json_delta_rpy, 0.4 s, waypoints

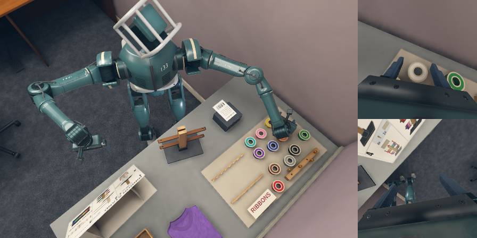R 433 -319 222, 0 0 -100, 0 -100 0, 110. L 391 681 69, -54 58 -61, 74 68 0, 70. Base. Camera 821 12 1274, -41 7 -91, 19 98 -1

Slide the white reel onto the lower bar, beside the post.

{"right": {"position": {"x": 0.0, "y": 0.1, "z": 0.0}}, "left": {"position": {"x": 10.7, "y": 1.8, "z": 0.1}, "rotation": {"roll": 0.0, "pitch": 0.0, "yaw": -5.4}}, "base": {"forward": 0.1, "left": -0.1, "turn_left": 0.0}}
